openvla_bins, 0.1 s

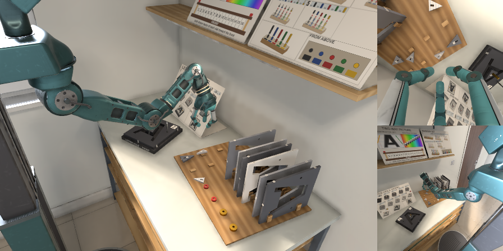R 68 -12 1218, -2 76 65, -75 -44 49, 30, tips 0 -23 152, 20 11 153, -20 12 152. Base. Camera 1713, 1 -83 -55

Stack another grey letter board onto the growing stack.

143 131 112 132 136 128 52 128 128 128 128 128 128 128 128 128 128 128 128
